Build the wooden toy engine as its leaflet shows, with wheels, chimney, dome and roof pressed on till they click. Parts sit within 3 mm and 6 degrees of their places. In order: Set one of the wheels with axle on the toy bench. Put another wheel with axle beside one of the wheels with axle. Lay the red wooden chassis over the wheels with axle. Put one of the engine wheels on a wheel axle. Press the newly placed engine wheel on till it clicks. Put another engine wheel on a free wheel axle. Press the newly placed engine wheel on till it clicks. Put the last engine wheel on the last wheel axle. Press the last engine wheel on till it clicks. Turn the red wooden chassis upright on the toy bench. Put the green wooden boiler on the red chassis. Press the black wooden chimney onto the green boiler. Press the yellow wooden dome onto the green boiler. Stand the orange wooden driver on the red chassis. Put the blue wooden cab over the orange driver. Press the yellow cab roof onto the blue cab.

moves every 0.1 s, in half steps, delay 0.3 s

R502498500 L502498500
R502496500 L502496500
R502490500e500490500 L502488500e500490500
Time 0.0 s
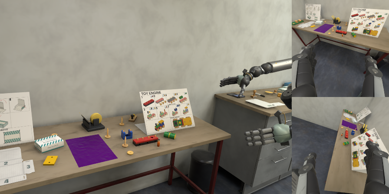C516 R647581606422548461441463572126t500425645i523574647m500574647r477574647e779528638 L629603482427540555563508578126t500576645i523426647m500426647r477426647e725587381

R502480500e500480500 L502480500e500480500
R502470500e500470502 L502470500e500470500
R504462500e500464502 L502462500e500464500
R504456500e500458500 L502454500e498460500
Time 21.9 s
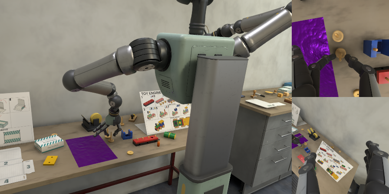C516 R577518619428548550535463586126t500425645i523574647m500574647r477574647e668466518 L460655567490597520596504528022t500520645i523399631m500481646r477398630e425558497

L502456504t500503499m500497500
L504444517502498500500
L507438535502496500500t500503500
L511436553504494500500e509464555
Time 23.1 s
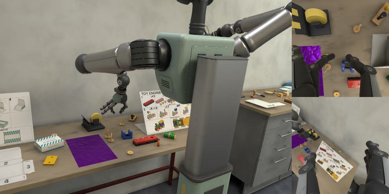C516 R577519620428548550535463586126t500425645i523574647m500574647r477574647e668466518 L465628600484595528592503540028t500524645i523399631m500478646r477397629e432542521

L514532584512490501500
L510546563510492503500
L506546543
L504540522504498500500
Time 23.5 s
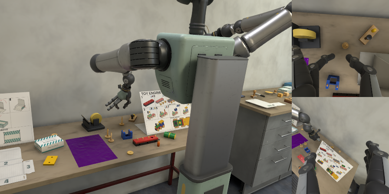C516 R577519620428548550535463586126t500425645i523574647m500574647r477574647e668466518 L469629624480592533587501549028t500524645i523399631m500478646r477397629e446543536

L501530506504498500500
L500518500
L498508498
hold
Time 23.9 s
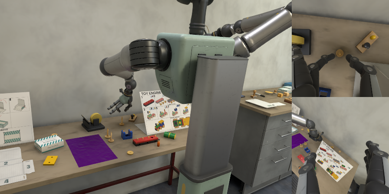C516 R577519620428548550535463586126t500425645i523574647m500574647r477574647e668466518 L471639632478591535586500552028t500524645i523399631m500478646r477397629e457547542

hold
hold
hold
hold
hold
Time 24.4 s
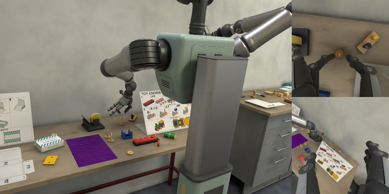C516 R577519620428548550535463586126t500425645i523574647m500574647r477574647e668466518 L471641633478591536586500552028t500524645i523399631m500478646r477397629e458549542

hold
L498498496
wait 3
L498504496
L498510496
L498520496
L498530496t500498500i500498498m500501500
L498538496t500496500m500504500
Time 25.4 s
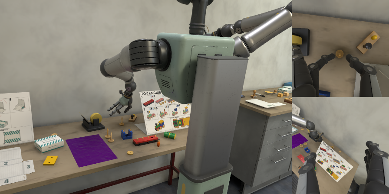C516 R577519619428548550535463586126t500425645i523574647m500574647r477574647e668466518 L470641633478591536586500552028t500524645i523399631m500478646r477397629e457549542

L498540496t500497499i500499499m500504499r500501501
L500534496t500499500i500498498m500500501r500499500
L500524498t500498500m500502500
L500516498t500497499i500498498m500504499r500502501
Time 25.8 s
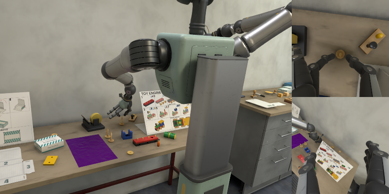C516 R577519619428548550535463586126t500425645i523574647m500574647r477574647e668466518 L470648632478591536586500552025t500522645i523400631m500479646r477397629e459552542

L500508496t500499500i500497497m500501500r500501500
Lt500498500i500497497m500502500r500499499
Lt500497499i500500499m500505499r500499500
L498498498t500500501i500497498m500500501r500497498
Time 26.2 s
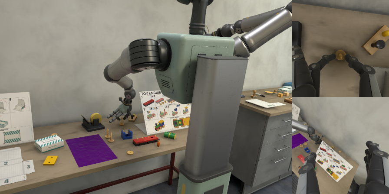C516 R577519620428548550535463586126t500425645i523574647m500574647r477574647e668466518 L470654632478591536586500552020t500520645i523401632m500482646r477398630e462555542

Li500498498m500498501r500497497
Lt500501501i500497498
Li500496496m500499500r500498498
Lt500498500i500495496m500502500
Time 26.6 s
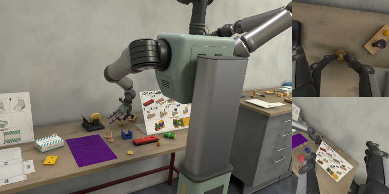C516 R577518619428548550535463586126t500425645i523574647m500574647r477574647e668466518 L470655632478591536586500552015t500518644i523403634m500485646r477400632e462556542

L500498498t500494500m500506500
L500498500
Lt500494500m500506500
Lt500494500m500506500
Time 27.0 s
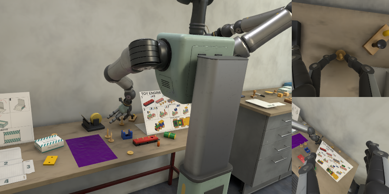C516 R577519620428548550535463586126t500425645i523574647m500574647r477574647e668466518 L470655632478591536586500552018t500519645i523399631m500483647r477400632e462556542

L500496496500500498500t500494500m500506500
Lt500498499m500504498r500498498
L498498498t500496498i500503503m500508496r500501500
Lt500496497i500506505r500503502
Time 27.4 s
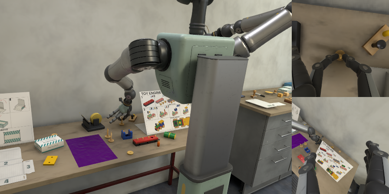C516 R577519620428548550535463586126t500425645i523574647m500574647r477574647e668466518 L470655633478591536586500552006t500513645i523397629m500489647r477400631e463556542

Lt500493498i500506505m500509497r500503503
L500492496i500505504r500501501
L500482496t500494498i500506504r500501500
L498460496
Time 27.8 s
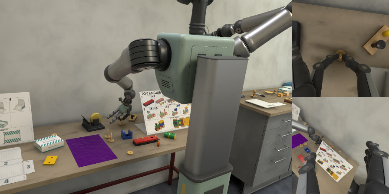C516 R577519619428548550535463586126t500425645i523574647m500574647r477574647e668466518 L470655633479591536586499552004t500512645i523400632m500490647r477404635e463556542

L499438494i500505503r500501501
L497414488i500506503r500505503
L498396480
L497390468i500503502r500502501
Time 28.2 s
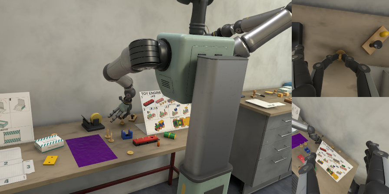C516 R577519620428548550535463586126t500425645i523574647m500574647r477574647e668466518 L470651632479591536586499552003t500511645i523407637m500490648r477407637e460553542

L499390454502500500500r500503502
L497404433504500500500
L494416417506500501500e440452458
L494442399506500503500e442432456
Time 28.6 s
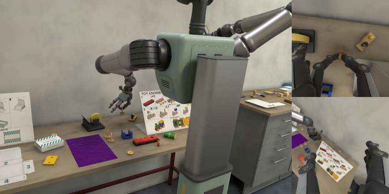C516 R577519620428548550535463586126t500425645i523574647m500574647r477574647e668466518 L470629628479591537586499552003t500511645i523413640m500490648r477411639e450543539

L493466387e448414457
L494494379498498500500e454438455
L494518377494498497500e462462454
L494538383492500497500e468482457
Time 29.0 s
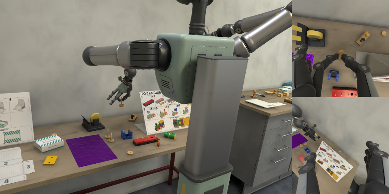C516 R577518619428548550535463586126t500425645i523574647m500574647r477574647e668466518 L469612611477588541586498551003t500511645i523413640m500490648r477413641e436532530

L493552387492500497500
L495564393
L494576401496500500500
L494582415e481562450
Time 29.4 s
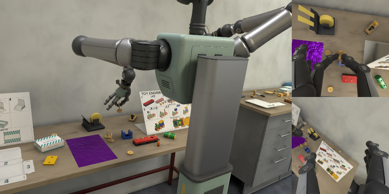C516 R577518619428548550535463586126t500425645i523574647m500574647r477574647e668466518 L468614586478589539585499552003t500511645i523413640m500490648r477414641e428522520

L497586427
L498582443
L496572459
L498556476
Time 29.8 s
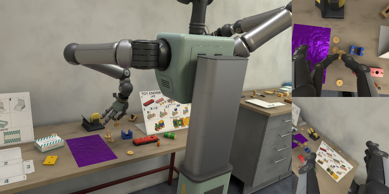C516 R577518619428548550535463586126t500425645i523574647m500574647r477574647e668466519 L467631564478591536585500552003t500511645i523413640m500490648r477414641e422532508

L499540486
L501526492
L500512498
L500506498
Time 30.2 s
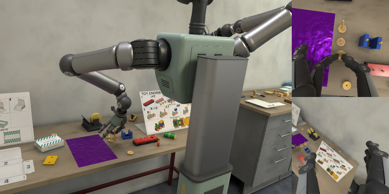C516 R577518619428548550535463586126t500425645i523574647m500574647r477574647e668466519 L466647555478591536585500552003t500511645i523413640m500490648r477414641e421542501

hold
hold
hold
Lt500496498m500510495
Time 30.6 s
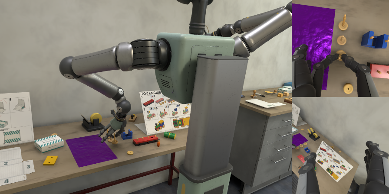C516 R577518619428548550535463586126t500425645i523574647m500574647r477574647e668466519 L466651555478591536585500552003t500511645i523413640m500490648r477414641e421544500

hold
hold
hold
hold
hold
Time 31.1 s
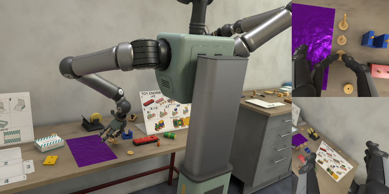C516 R577518619428548550535463586126t500425645i523574647m500574647r477574647e668466519 L466651554479591536585499552003t500511645i523413640m500490647r477414641e421544500

L502498498
L502498500
hold
hold
hold
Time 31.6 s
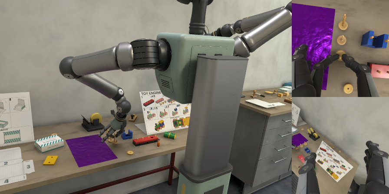C516 R577518619428548550535463586126t500425645i523574647m500574647r477574647e668466519 L467651555479591536585499552003t500512645i523413640m500490647r477414641e421544500

L500502498
L502504498500498502500
L502506496499500506500
L502508498499500506500
L502510498499500506500
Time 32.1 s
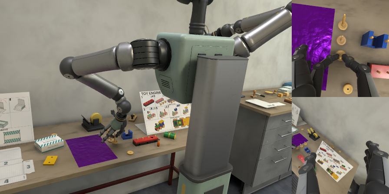C516 R577518619428548550535463586126t500425645i523574647m500574647r477574647e668466519 L467651555478591536585500552003t500512645i523413640m500490647r477414641e421544500

L502510498
L502510498500500502500
L500506498
L500504498
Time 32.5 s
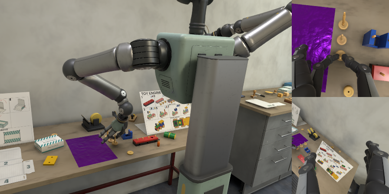C516 R577518619428548550535463586126t500425645i523574647m500574647r477574647e668466519 L467653555474590536585504552003t500512645i523413640m500490647r477414641e423547503

L498504498
L500504498
L500498498
hold
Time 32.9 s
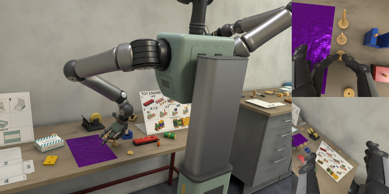C516 R577518619428548550535463586126t500425645i523574647m500574647r477574647e668466519 L467655555474590535585504552003t500512645i523413640m500491647r477414641e424548504

hold
hold
hold
hold
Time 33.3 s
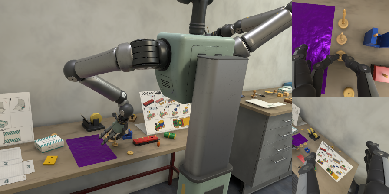C516 R577518619428548550535463586126t500425645i523574647m500574647r477574647e668466519 L467655555474590535585504552003t500512645i523413640m500491647r477414641e424548504

Lm500508497
Lt500498499m500504499
Lt500501500m500499500
hold
Lt500501500
Lt500501500m500499500
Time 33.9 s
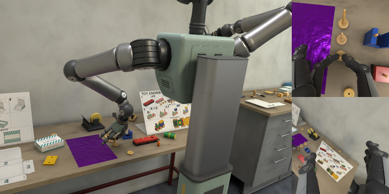C516 R577518619428548550535463586126t500425645i523574647m500574647r477574647e668466519 L467655555474590535585504552004t500512645i523413640m500490647r477414641e424548504

Lt500502500m500498500
Lt500505500i500497498m500495500r500497498
Lt500507500i500491494m500493500r500491494
Li500489493r500488492
Li500490493r500489492
Li500493494r500493494
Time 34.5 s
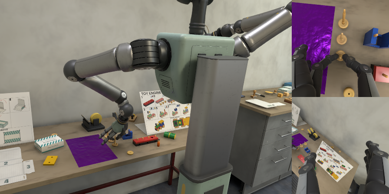C516 R577518619428548550535463586126t500425645i523574647m500574647r477574647e668466519 L467655555474590535585504552010t500515646i523413640m500487647r477413641e424548504

Lt500501499r500496496
Li500496496r500497497
Li500496496
Li500493494r500496496
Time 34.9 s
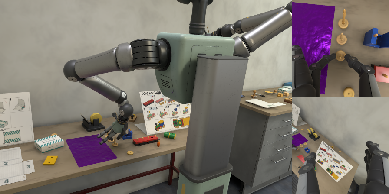C516 R577518619428548550535463586126t500425645i523574647m500574647r477574647e668466519 L467655555474590535585504552021t500520646i523401633m500481647r477400632e424548504

Lr500496496
Li500496496
Li500499499r500496496
hold
L500496498
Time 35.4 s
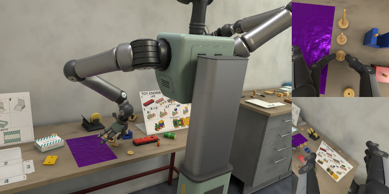C516 R577518619428548550535463586126t500425645i523574647m500574647r477574647e668466519 L467655555474590535585504552022t500521645i523398630m500481647r477401633e424548504

L500490498
L500480498r500496496
L500470498
L510460501
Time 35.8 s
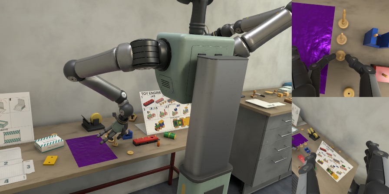C516 R577518619428548550535463586126t500425645i523574647m500574647r477574647e668466519 L467654555474590535585504552022t500521645i523397629m500481647r477402633e424548504

L522452504
L531454507r500496496
L537460508
L535470508
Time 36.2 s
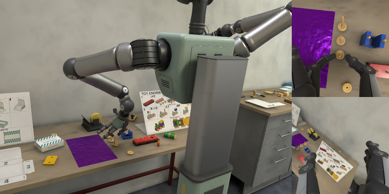C516 R577518619428548550535463586126t500425645i523574647m500574647r477574647e668466519 L469647555474590536585504552022t500521645i523397629m500481647r477402633e423546504

L523480506r500494494e524488545
L512490501e517486532
Lr500496496
Lr500496496
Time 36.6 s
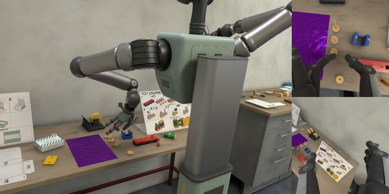C516 R577519620428548550535463586126t500425645i523574647m500574647r477574647e668466519 L476639557474590536585504552022t500521645i523397629m500481647r477402633e428545514

hold
Lr500496496
Lt500504502i500502502m500495501r500498498
Lt500519506i500510508m500480504r500505504
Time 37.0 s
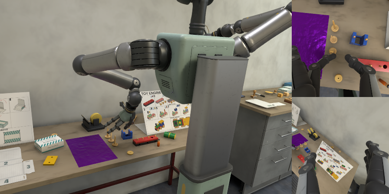C516 R577518619428548550535463586126t500425645i523574647m500574647r477574647e668466518 L477639557474590535585504552022t500521645i523397629m500481647r477402633e430544518

Lt500538505i500519513m500461503r500515510
Lt500545500i500524514m500456499r500516510
Lt500539495i500519510r500516508
L500498498m500480495r500508502
Lt500513495m500490497r500502499
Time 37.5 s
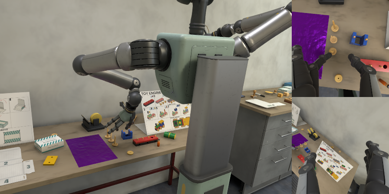C516 R577518619428548550535463586126t500425645i523574647m500574647r477574647e668466518 L477639557474590535585504552057t500537650i523407637m500462651r477409639e430544518

Lt500506498
Lt500502499i500502501m500500499r500499499
L504494498500498498500t500497500i500505501m500504500r500504500
L508488499500494496500t500493500i500508500m500508500r500508500e507484515
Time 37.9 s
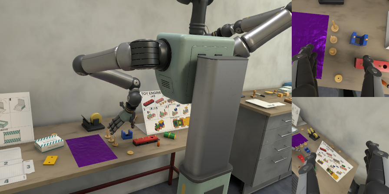C516 R577518619428548550535463586126t500425645i523574647m500574647r477574647e668466518 L477639557474590535585504552126t500573646i523425646m500428647r477427648e430544518

L518484504501482492500t500491500i500510500m500509500r500510500e516470538
L527480507500470484500t500490499i500510499m500510499r500510499e524458545
L535482510498458478500t500491499i500510499m500510499r500510499e529444551
L541488512499446474500t500493499i500510500m500511500r500510500e533444552
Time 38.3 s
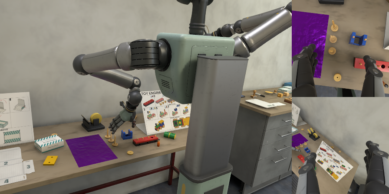C516 R577518619428548550535463586126t500425645i523574647m500574647r477574647e668466518 L478638558474590535584503554122t500571646i523430647m500432647r477431647e430542519

L545496513499440472500t500494499i500510500m500511500r500510500e532466539
L545502511497436472500t500493500i500511500m500511500r500511500e522496522
L543506510495436473500t500492500i500512500m500511500r500511500
L543512510494436475500t500491500i500512500m500506500r500511500e519518514
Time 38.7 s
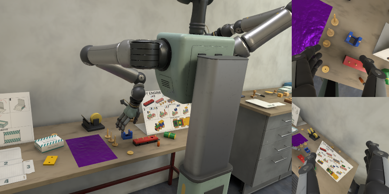C516 R577519620428548550535463586126t500425645i523574647m500574647r477574647e668466519 L485635560479594527563492577098t500561645i523444647m500445646r477444646e437532530

L541516512492436477500t500491500i500505500m500506500r500505500e524504520
L541520512490436479500t500491500i500505500m500505500r500505500e522510518
L537524510490438483500t500490500
L531528507489442485500t500497500i500503500r500503500
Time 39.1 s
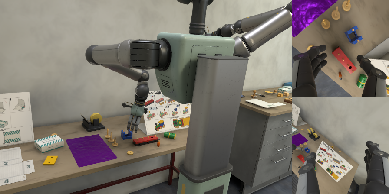C516 R577518619428548550535463586126t500425645i523574647m500574647r477574647e668466518 L495636563487598516516486598078t500553645i523457647m500457646r477457647e441533535

L523530506491452489500t500501500i500501500m500500501r500501500
L516528504495464491500t500499500m500501500
L510522501496480496500
L504514498498492498500t500487498i500506499m500506499r500506499
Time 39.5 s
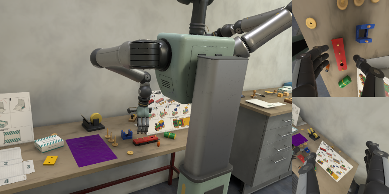C516 R578519620428548550535463586126t500425645i523574647m500574647r477574647e668466518 L504642565496600504468495595064t500544645i523462647m500461646r477461647e446538537

L502506498t500499500i500501500m500500501r500501500
Lt500498500i500499500m500499500r500499500
hold
Lm500499500
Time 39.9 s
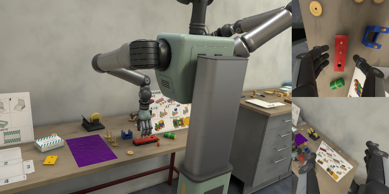C516 R577518619428548550535463586126t500425645i523574647m500574647r477574647e668466518 L506647566500600500452500587060t500541645i523463646m500463646r477463646e448543537

hold
hold
L498504498t500499500i500501500m500501500r500501500
L500510498
L500522498
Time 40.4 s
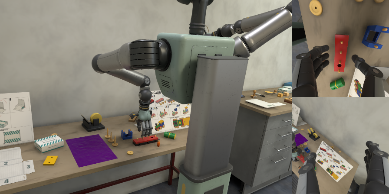C516 R577518619428548550535463586126t500425645i523574647m500574647r477574647e668466518 L507647566500600500452500588060t500540645i523462646m500462647r477462646e448543537

L500532500
L500538500
L500540498
L500536498502500500500
